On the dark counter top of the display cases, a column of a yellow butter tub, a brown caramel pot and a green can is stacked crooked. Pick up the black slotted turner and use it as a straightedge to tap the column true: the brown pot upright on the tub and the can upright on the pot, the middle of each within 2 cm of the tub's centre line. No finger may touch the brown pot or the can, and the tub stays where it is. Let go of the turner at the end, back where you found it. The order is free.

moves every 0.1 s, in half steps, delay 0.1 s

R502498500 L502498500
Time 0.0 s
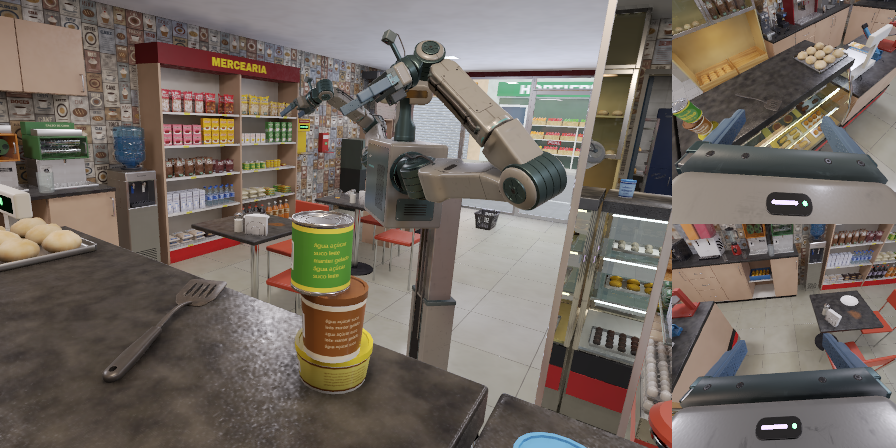C514 R448502747430550551558499581110e546510777 L506495493420550466474521594110e599527465

L502500498502496500500
L499504494502492498500
L486516478505484493500
L471532458508474489500
L451548437512466486500
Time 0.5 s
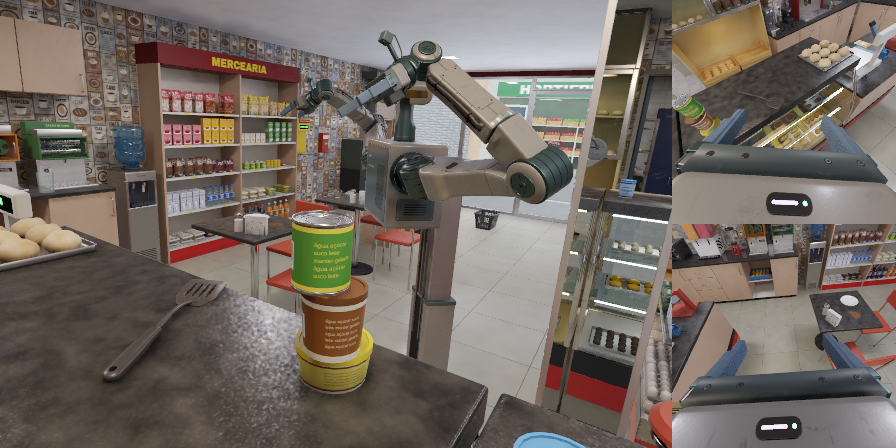C514 R449502747430550551558499581110e547510776 L504497490424553461467520592110e603522468

L434562420514460486500
L424572409514460488500
L419576404514460488500
L421578403514462490500
L424576405514464490500
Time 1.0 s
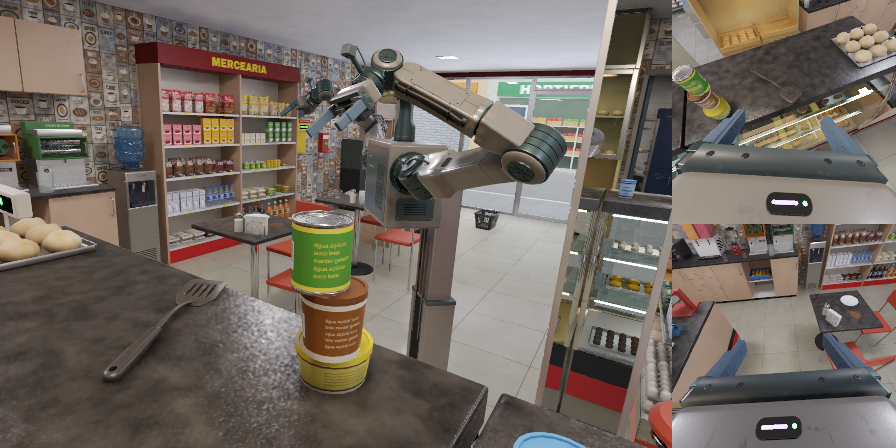C514 R448502746430550551558499581110e547510776 L489512472443564449445516582110e598511468

L424576409513466492500
L425574411513466494500
L423576411515466493500
L421576412515466493500
L420578410515466495500
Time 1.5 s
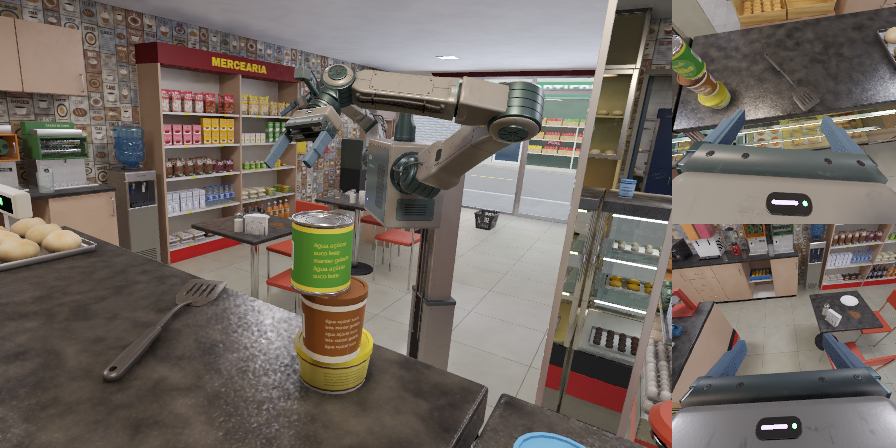C514 R449502747430550551558499581110e547510776 L473528454460573444427512567110e584490474

L420578410515466495500
L421578412516466497500
L423578411516464497500
L423580413516464499500
L423580413516464499500
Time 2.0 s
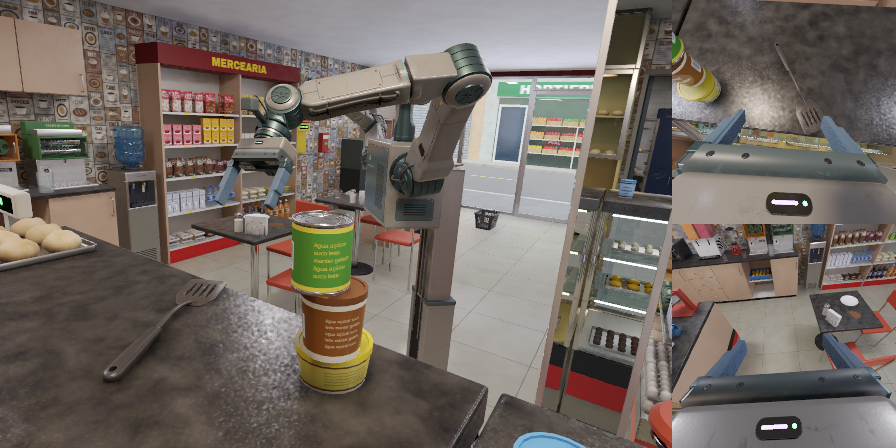C514 R448502747430550551558499581110e547510776 L456545436477581445413508549110e555477481

L423582415518464501500
L423584415518464501500
L426584421519462503500
L433584428517462503500
R504498501 L448572446515466506500
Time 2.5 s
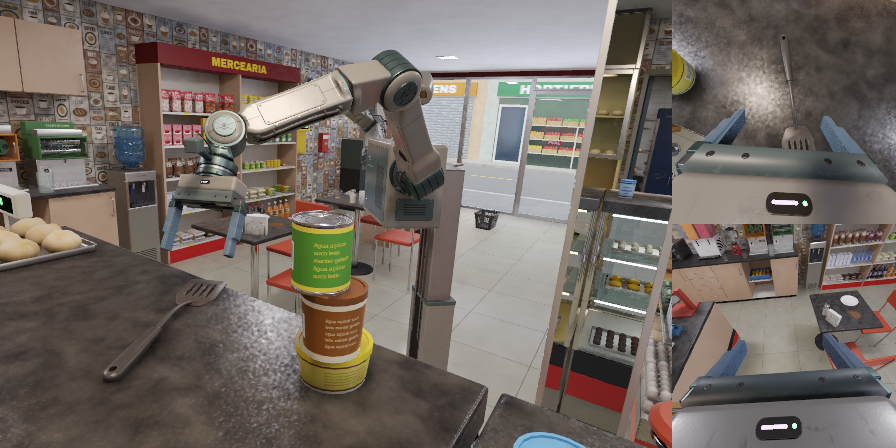C514 R448502747430550551558499581110e547510776 L441562419491587452403503525110e522485485

L468554465513474504500
L485530484509484505500
hold
L502500502500496502500
L504496501
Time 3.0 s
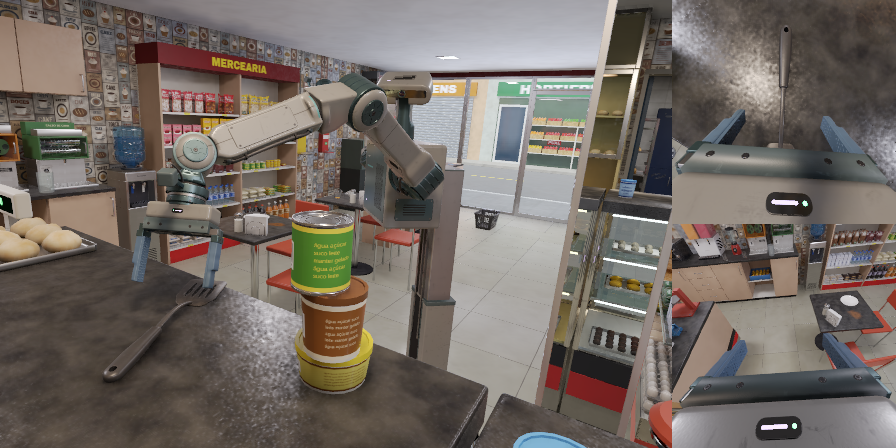C514 R448502746430550551558499581110e546511777 L436570414494590457401500513110e512493486

hold
hold
hold
hold
L506496499
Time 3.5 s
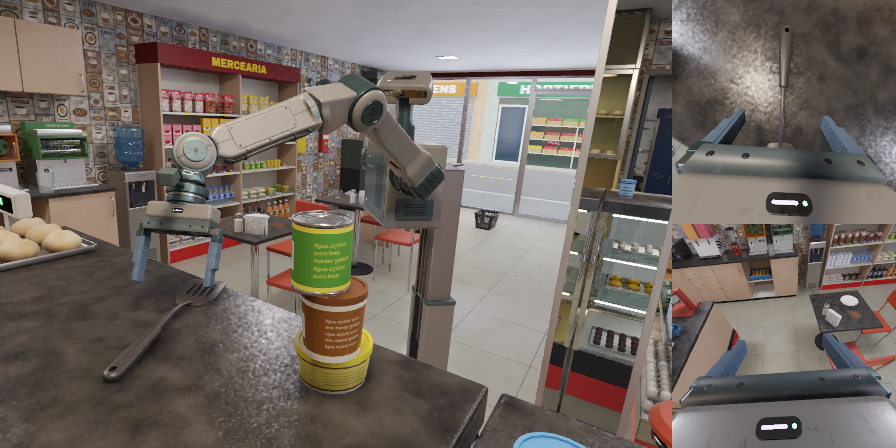C514 R448502747430550551558499581110e546511777 L436570414495590456401500512110e511493486

hold
hold
hold
hold
L502498498500500500460
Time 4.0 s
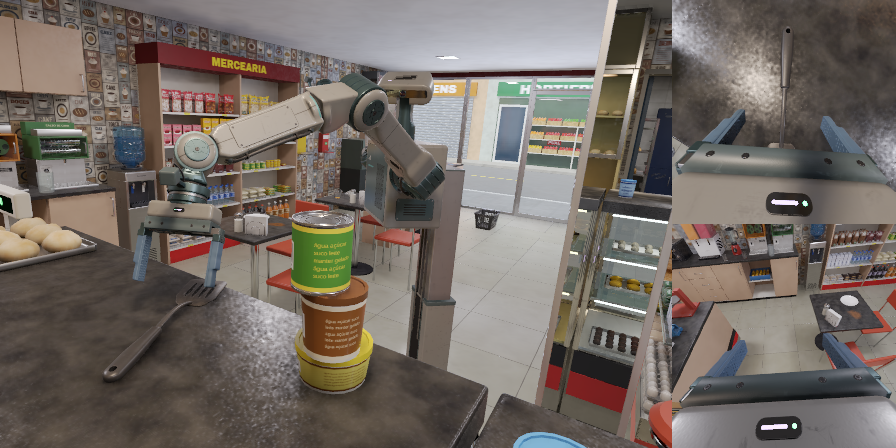C514 R448502747430550551558499581110e546511777 L436570414495590456401500512110e512493486

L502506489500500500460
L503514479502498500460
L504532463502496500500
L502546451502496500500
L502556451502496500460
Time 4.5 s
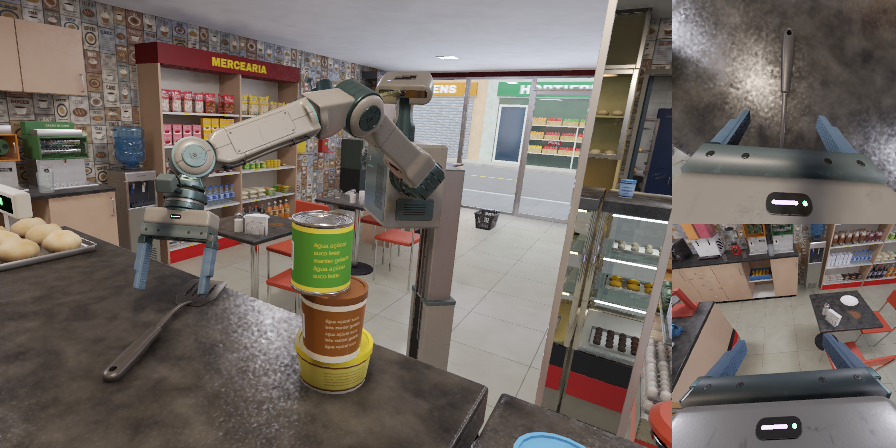C514 R448502747430550551558499581110e546511777 L436573411495590457401500511085e510496485

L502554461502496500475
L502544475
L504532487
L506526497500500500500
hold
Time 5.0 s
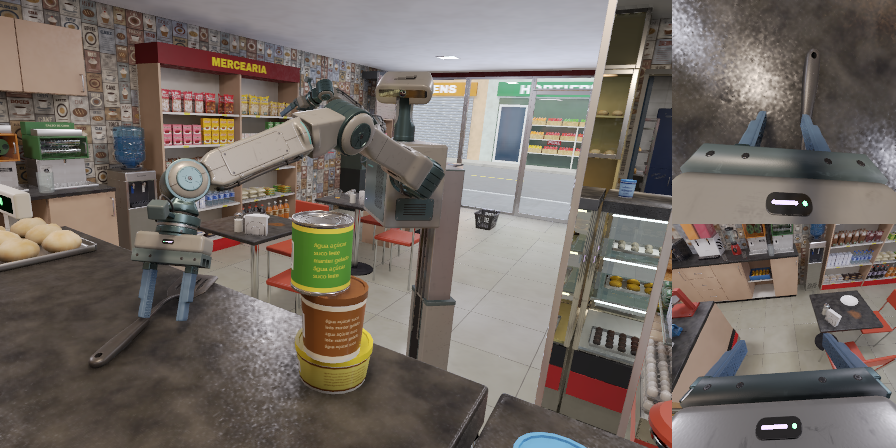C514 R449502748430550551558500581110e546511777 L436580404495590457400498509050e505507484

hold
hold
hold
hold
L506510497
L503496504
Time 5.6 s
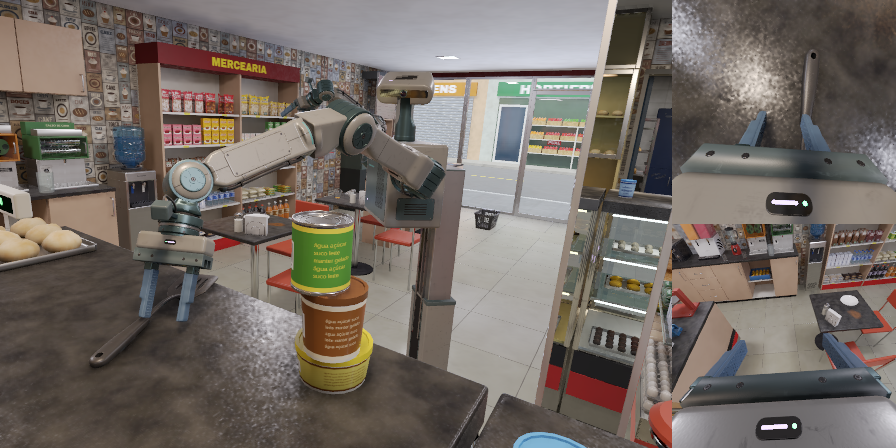C514 R449502748430550551558500581110e546511777 L436580404493590457400497509049e505507484

L486492527503504493500
L470490552501506496500
L463496559500508498500
L467504548500506498500
L480516528
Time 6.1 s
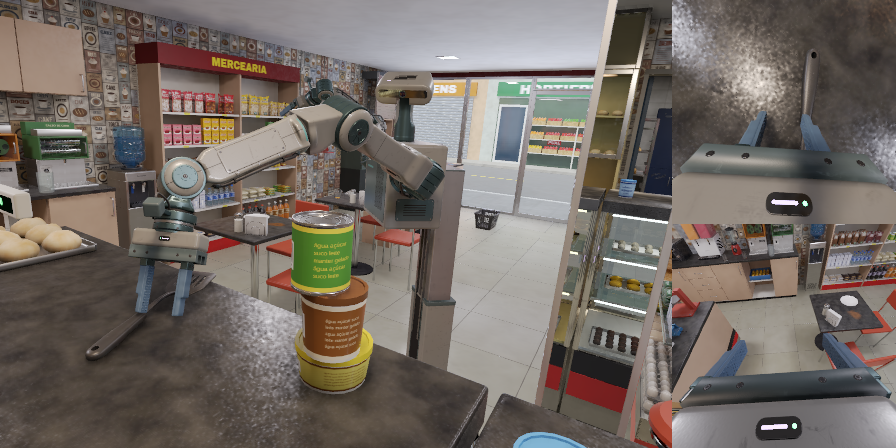C514 R448502746430550551558499581110e546511777 L431580411494591458401499512049e503503487

L491524510
L500526498
hold
hold
hold
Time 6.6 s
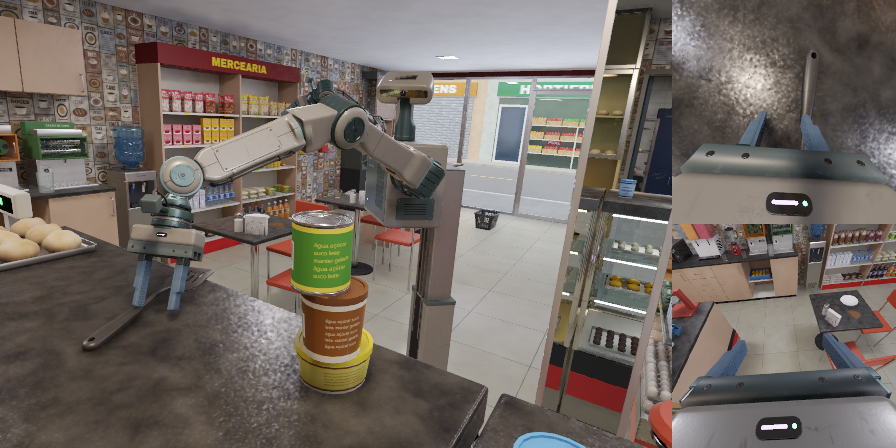C514 R449502748430550551558500581110e546511777 L429580414493590457401498513049e501504488

hold
L503510493
L503494493
L503470493
L499448496502500498494
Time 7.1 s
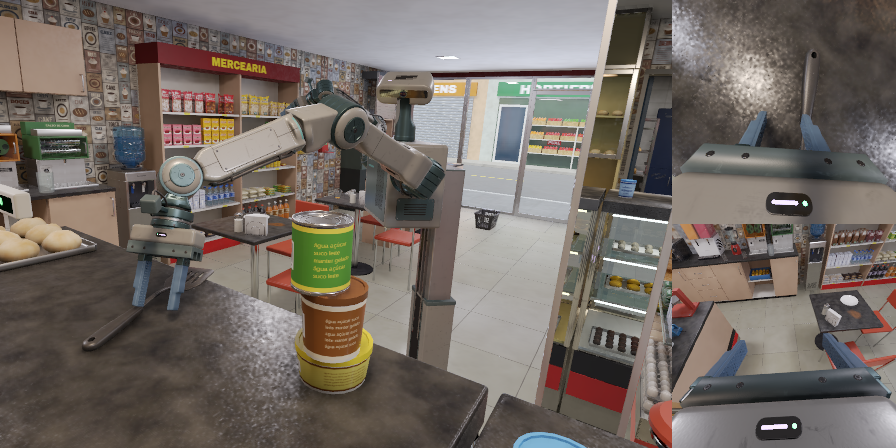C514 R448502747430550551558499581110e546510777 L429580413494591458401499513049e502504488

L491438518505502503500
L481450542508504511488
L472482553509506515500
L467516548509506515500
L472544527508504511500
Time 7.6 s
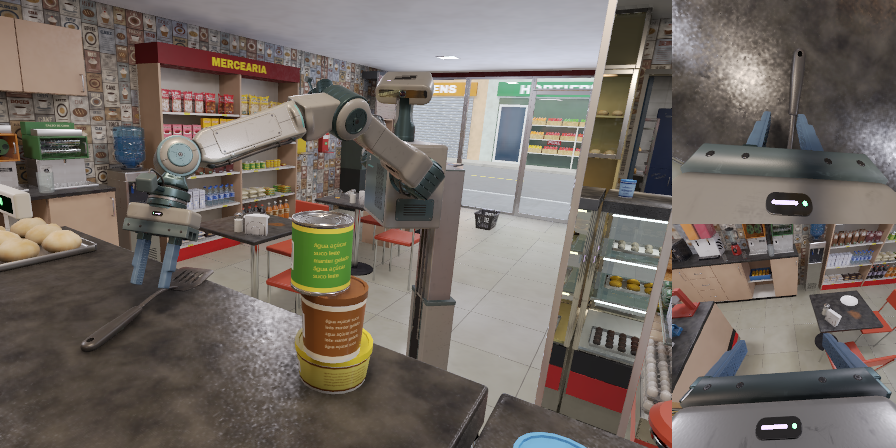C514 R449502747430550551558500581110e546511777 L424573419487592462402492516037e503498490

L481558505
L491554493
L498542490
L503520495
L506506501
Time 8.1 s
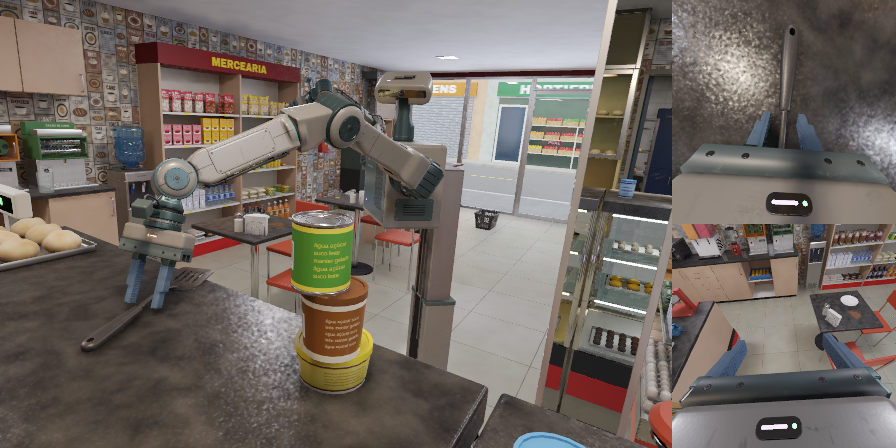C514 R448502746430550551558499581110e546511777 L421583419485592465402490516037e500503489

hold
hold
hold
hold
L502500498
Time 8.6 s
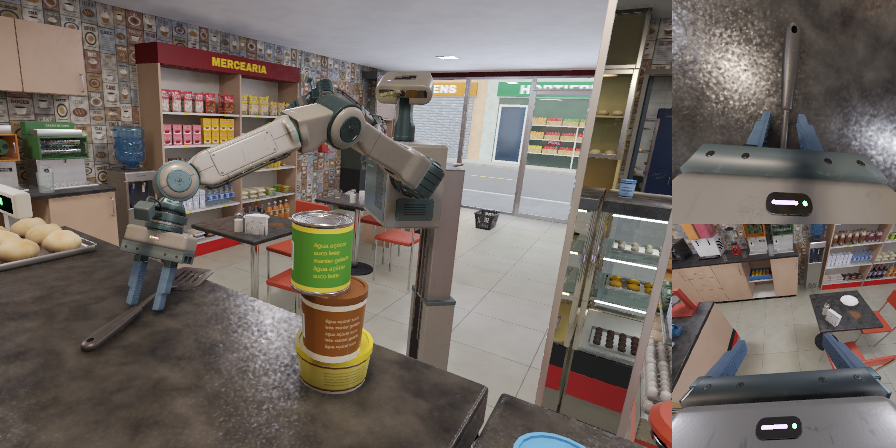C514 R448502747430550551558499581110e546511777 L421583420484592465402490516037e500504489

L504498499500500500463
hold
L504496501
hold
hold
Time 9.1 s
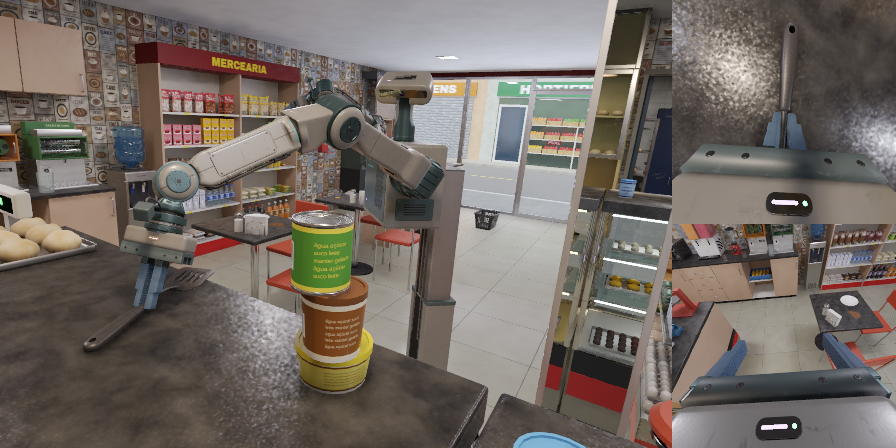C514 R448502747430550551558499581110e546511777 L422583419484592465402490516008e500504489

hold
hold
L504492499500504498500
L504486497499512494500
L507474493498522490500
L510464486496532487500
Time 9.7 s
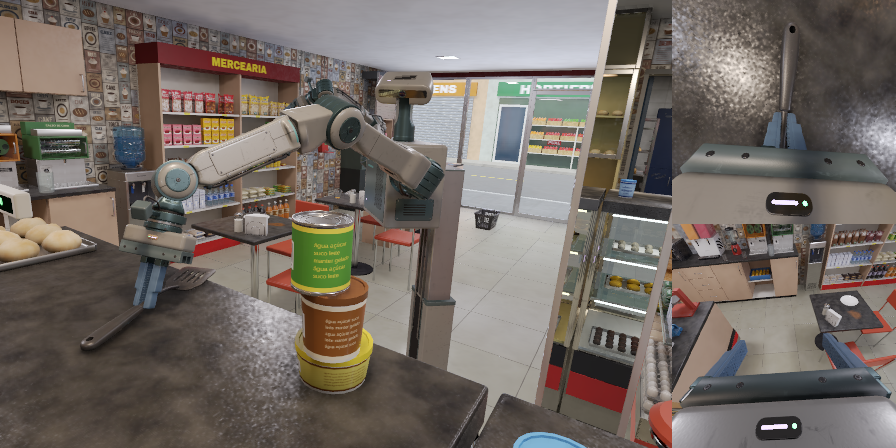C514 R448502747430550551558499581110e546511777 L422582419485593465403492521008e500504489

L515458477494540487500
L517456469493544485500
L520456460490546486500
L519458454488546486500
L518462448484546486500
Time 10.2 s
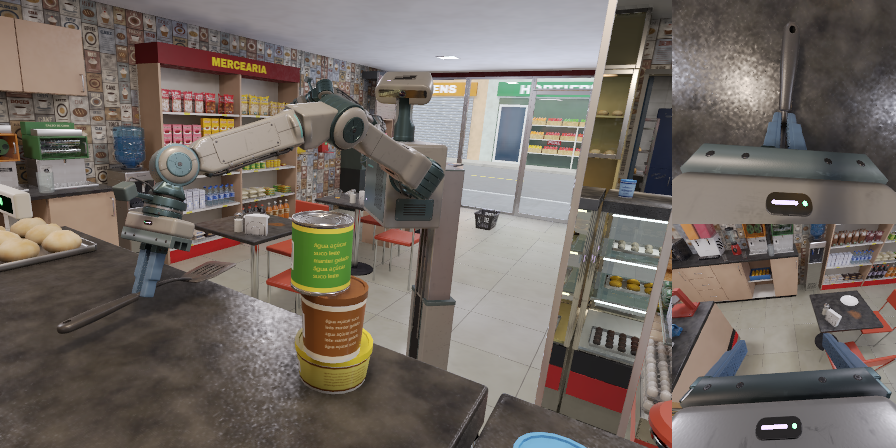C514 R448502747430550551558499581110e546511777 L424575413484592465412503547008e502503488

L516464447482546487500
L516468447480544487500
L514470447478544489500
L514474447476544490500
L511476445474544490500
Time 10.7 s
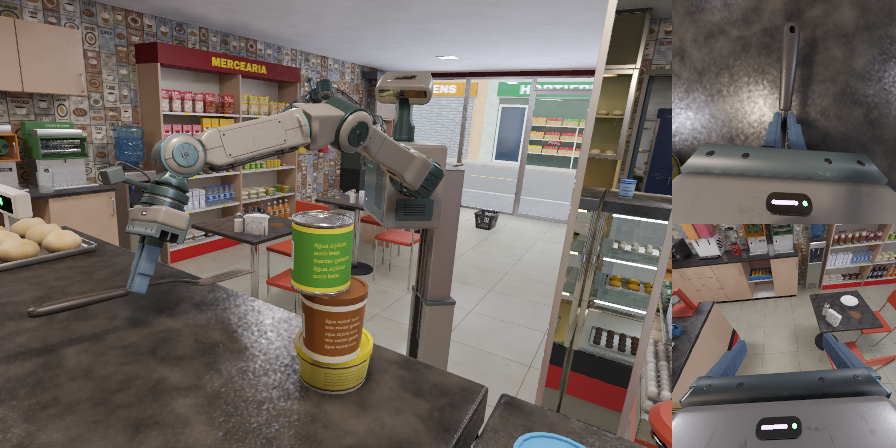C514 R448502747430550551558499581110e546511777 L427568401479588458434520573008e505505484

L511478445472542490500
L509482446472540490500
L509484446470540491500
L507486446470540491500
L509488446468540491500
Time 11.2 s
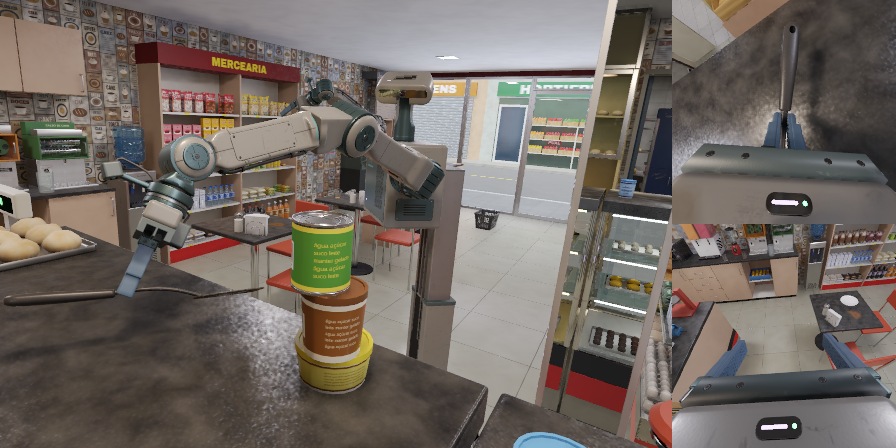C514 R448502746430550551558499581110e546511777 L428565390471580448460539583008e508507481

L511490445468540491500
L516492447468538491500
L521496444470538491500
L531498442470538489500
L543498438471540484500
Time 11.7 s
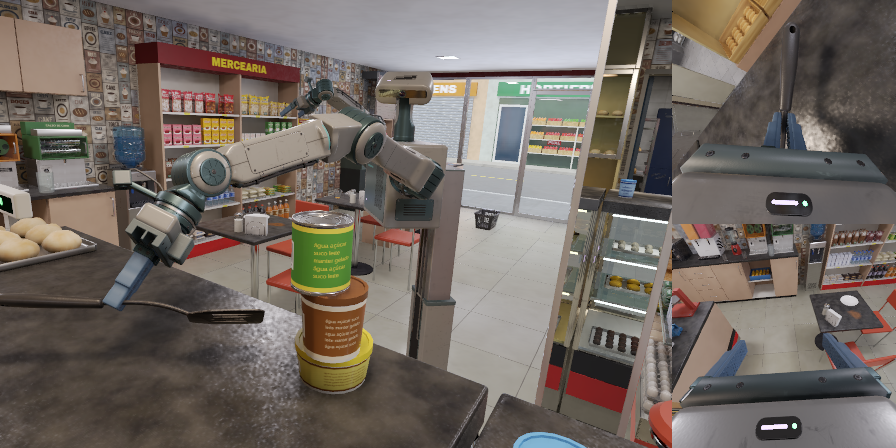C514 R448502747430550551558499581110e546511777 L430564378461571441487559580008e512511477

L564498433475538482500
L584496429478536477500
L603494434484530476500
L611492447492522475500
L598488470499512480500
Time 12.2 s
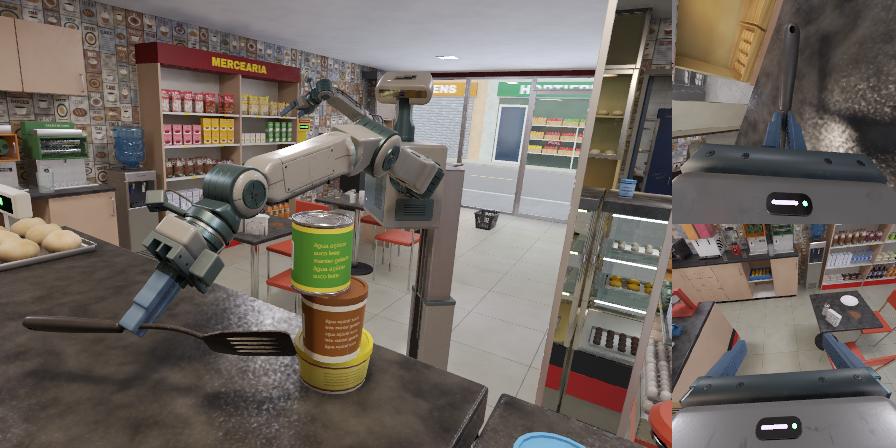C514 R448502746430550551558499581110e546511777 L446564364457568441515570570008e521515471

L575488490502502486500
L545490503
L521494507
L507496507500500498500
hold
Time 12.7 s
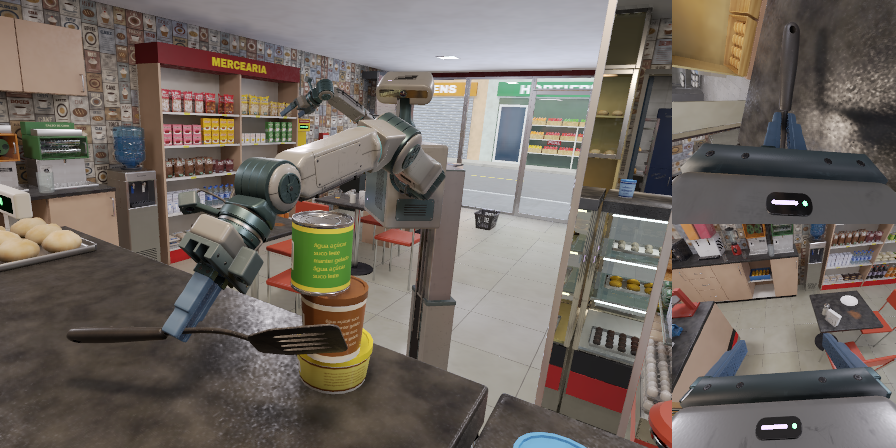C514 R448502746430550551558499581110e546511777 L456563362461571442520568571008e528512469

hold
hold
hold
hold
L503492508
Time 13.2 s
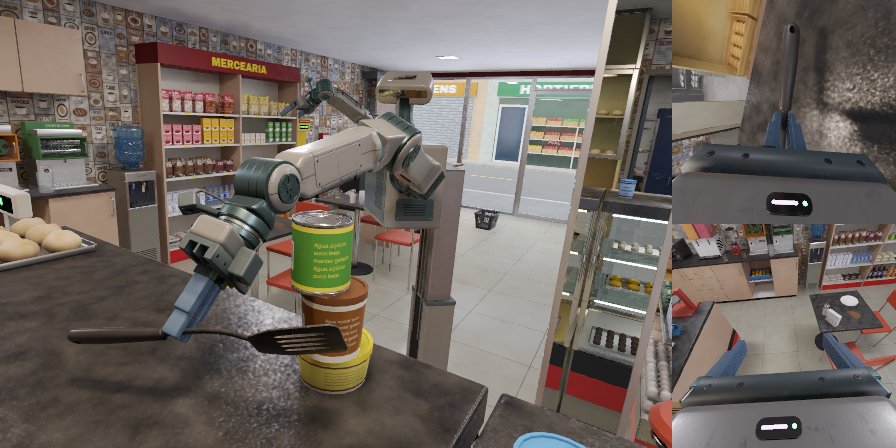C514 R448502746430550551558499581110e546511777 L456564362461572442520568571008e528512469

hold
hold
hold
hold
L502496514
L498496525500502500500
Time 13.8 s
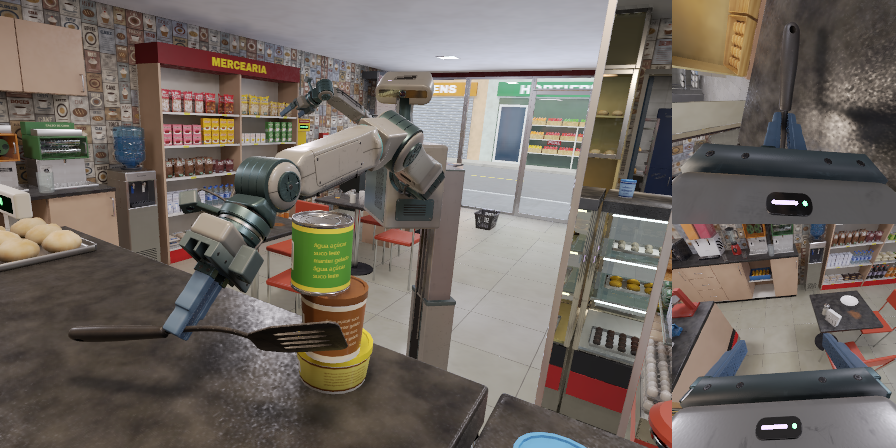C514 R448502746430550551558499581110e546511777 L456563363461572442520568571008e529511469

L498496535500504500500
L499496541
L502496538500504502500
L504494534
L505496530
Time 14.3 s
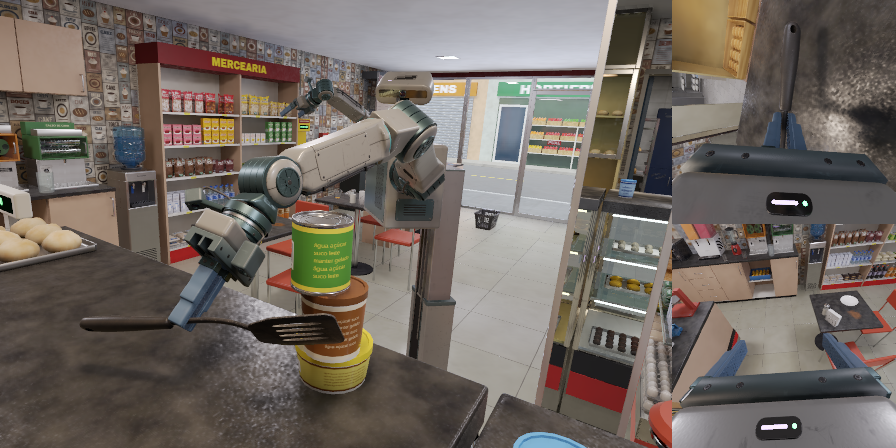C514 R448502746430550551558499581110e546511777 L456563369459571443522568570008e536506468

L507496527
L506496525
L504494522
L501494504502498500500
L494494487
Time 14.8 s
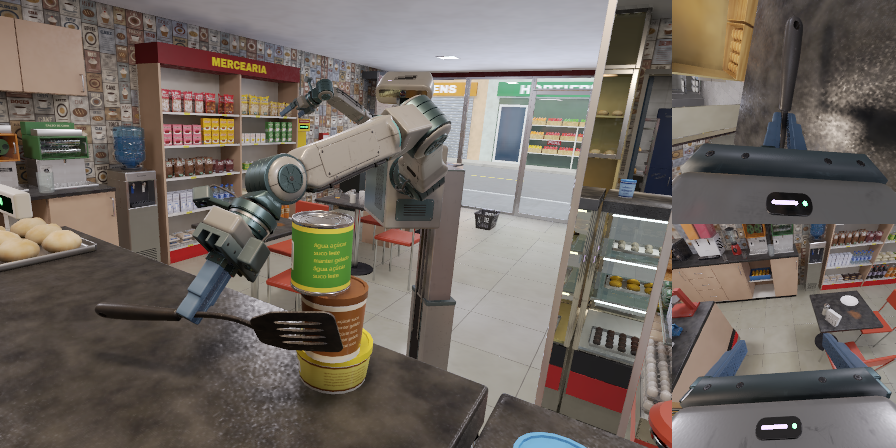C514 R448502746430550551558499581110e546511777 L456563373459572444522568570008e541504468

L469488485510500498500
L435482501518506499500
L407474536524512498500
L394470570526516500500
L399464598528516499500
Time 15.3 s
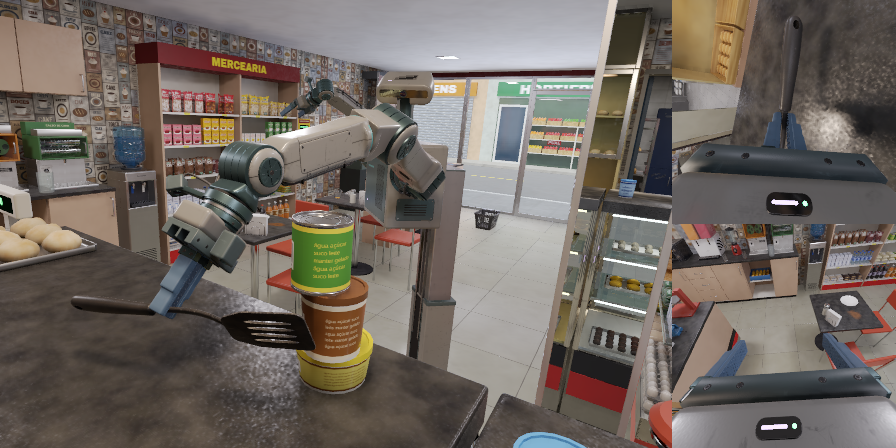C514 R448502746430550551558499581110e546510777 L444561375458578455526558577008e522509473

L413458614530516497500
L435452622534516496500
L458448628537518494500
L492448625541520493500
L523446616543520491500
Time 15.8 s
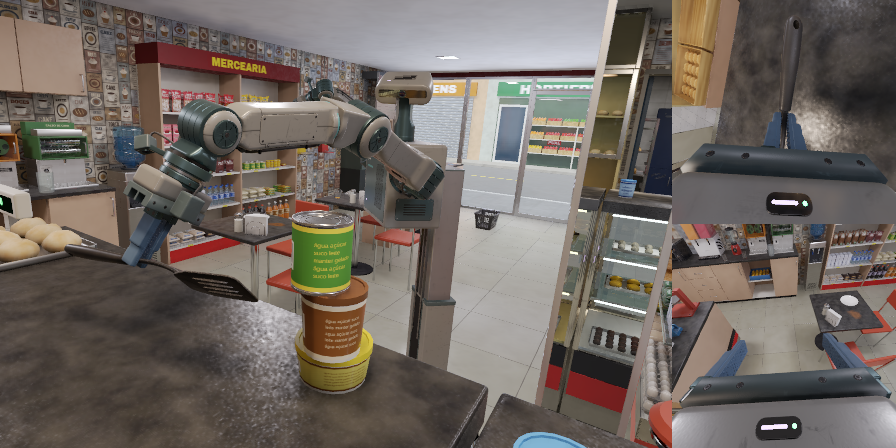C514 R448502747430550551558499581110e546511777 L430552399457588480537538585008e513504479

L558450594543520491500
L583456572539518490500
L582468545531514491500
L565478524523510494500
L538488510513506496500
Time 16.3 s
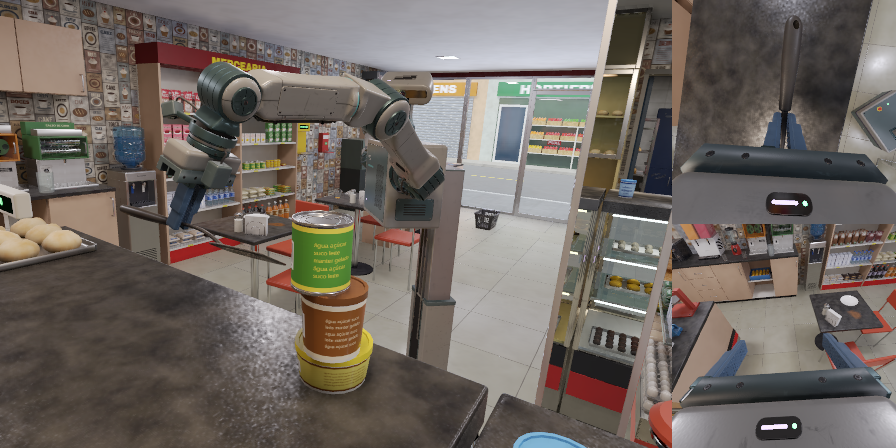C514 R448502747430550551558499581110e546511777 L441545413461592506548515586008e522496478

hold
hold
hold
hold
L507494503
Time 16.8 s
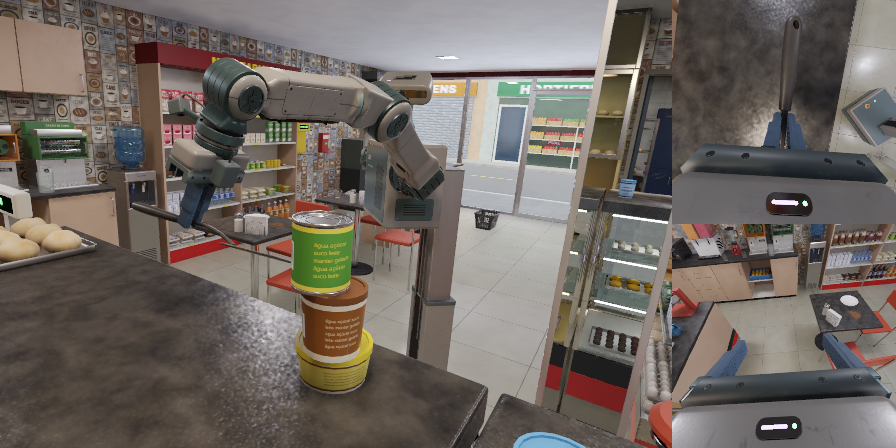C514 R448502746430550551558499581110e546511777 L444544413463592510550510586008e523497477

L506494499498498502500
L501496492494496503500
L492496479488490504500
L484494464483484505500
L480488453479478508500
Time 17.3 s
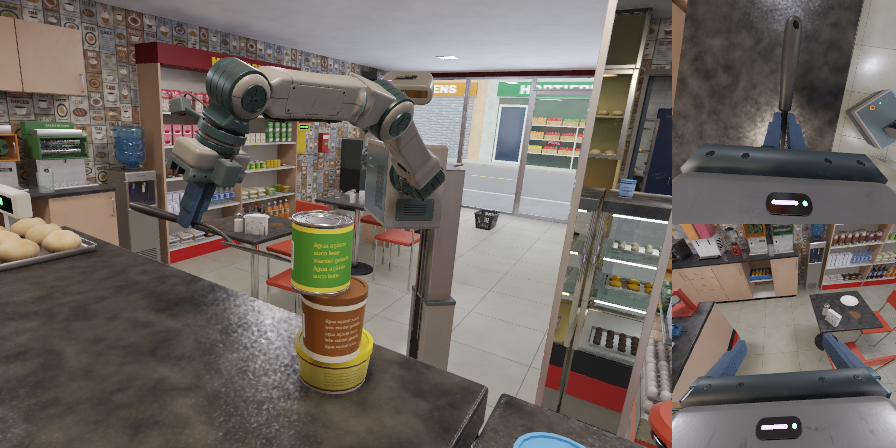C514 R448502746430550551558499581110e546511777 L443544410461592504546516587008e524497477

L481486444477476508500
L484484440475476506500
L485484436475476506500
L490486437475476506500
L497488442476478504500
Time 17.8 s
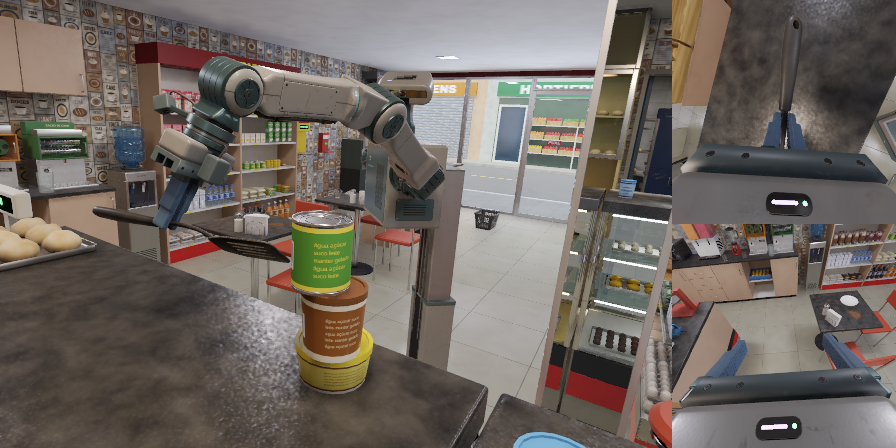C514 R448502747430550551558499581110e546511777 L439542398458589482530532590008e520499478

L509490454480482503500
L523492470
L532494485
L535494492
L534496496
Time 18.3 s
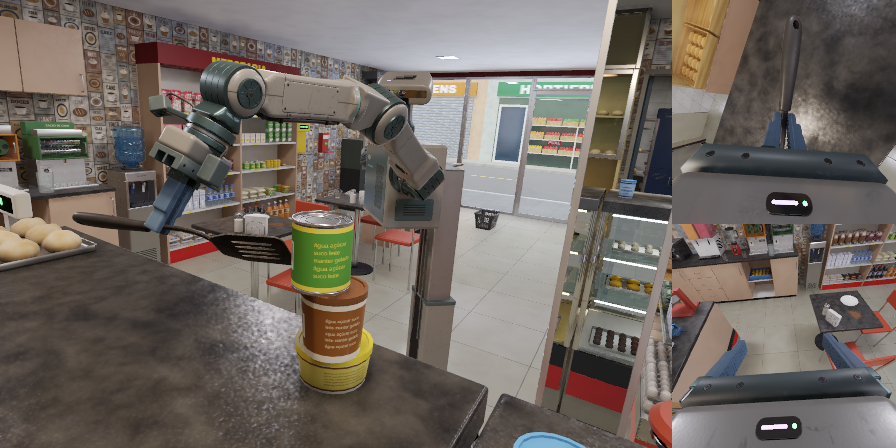C514 R448502746430550551558499581110e546511777 L442541391458586471522540589008e523498477

L530498497
L528498495
L526498496
hold
L505496503
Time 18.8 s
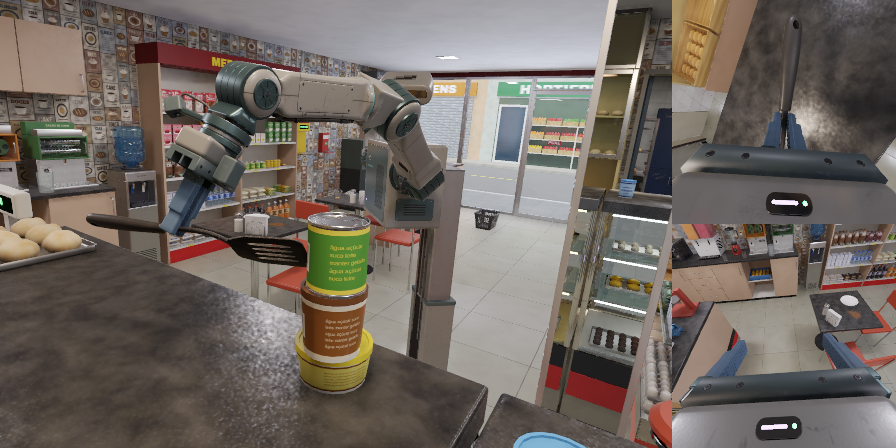C514 R448502746430550551558499581110e546511777 L447541390458586471522540589008e527496475

L491494508
L481494509
L481496507
hold
hold
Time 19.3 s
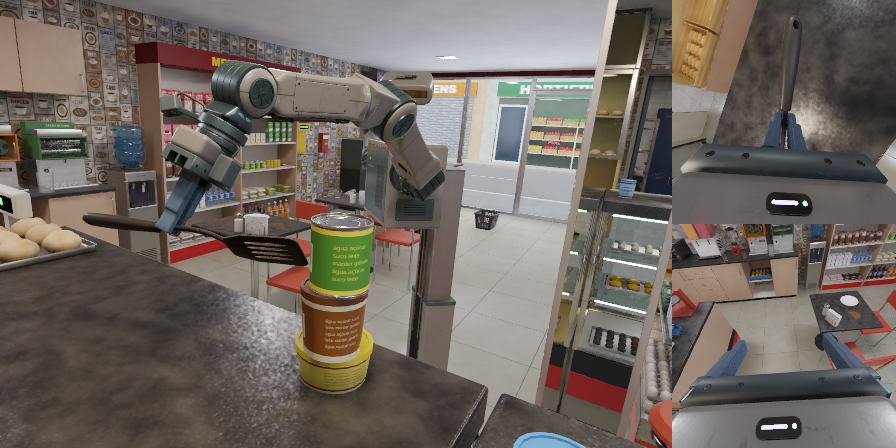C514 R448502746430550551558499581110e546511777 L444541390458586471522540589008e525497476

hold
hold
hold
hold
L501494506500494500500
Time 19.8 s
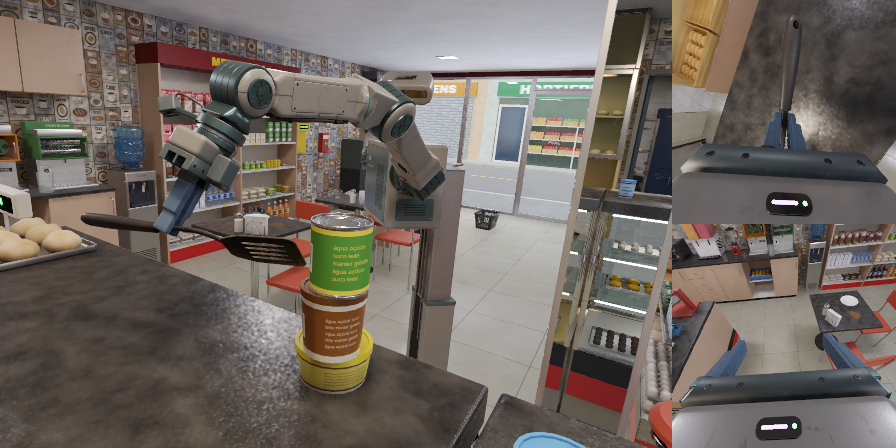C514 R448502746430550551558499581110e546511777 L444541390458586471522540589008e525497476

L497490509502488500500
L496484511506476499500
L496480513510468498500
L500478514512458500500
L506476513514454500500
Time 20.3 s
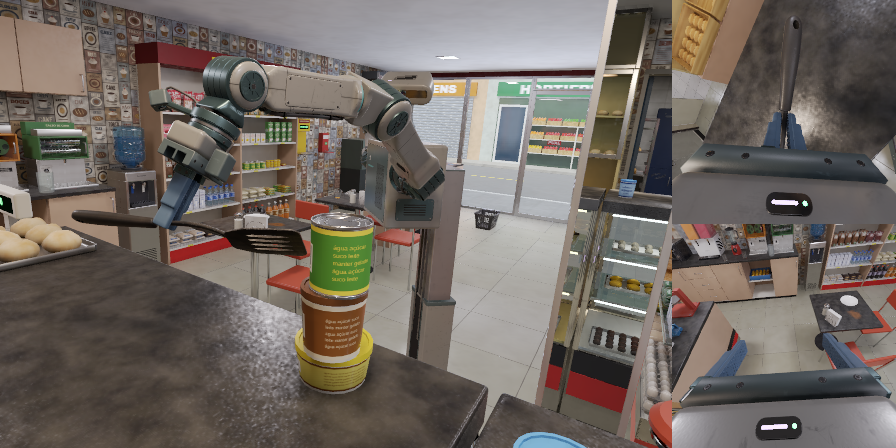C514 R448502746430550551558499581110e546511777 L443539392464588469507536593008e522497478

L512474512514452502500
L520472509514452502500
L526474508515450504500
L531474505515450504500
L537474502515450504500
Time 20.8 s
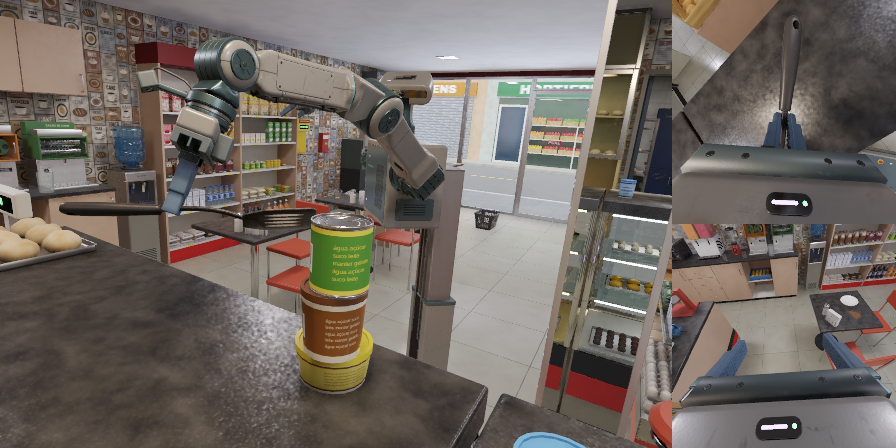C514 R448502746430550551558499581110e546511777 L446534393474591468474526593008e519496480

L541474501513452504500
L544476499513452506500
L546476498513450506500
L550476496513450508500
L552476496513450508500
